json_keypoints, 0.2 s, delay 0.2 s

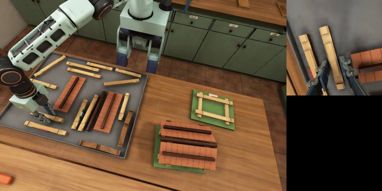R 705 -254 32, 12 0 -99, -99 0 -12, 27. Base. Camera 847 174 671, -49 -5 -87, -23 97 8
{"arm": {"points": [690.2, -253.5, 151.0, 728.1, -253.9, 34.7, 681.4, -253.9, 29.0]}, "base": [0.0, 0.0, 0.000]}

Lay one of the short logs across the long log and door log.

{"arm": {"points": [689.0, -254.2, 150.8, 714.4, -254.1, 33.1, 694.6, -254.1, 30.5]}, "base": [-0.2, -0.3, 0.000]}
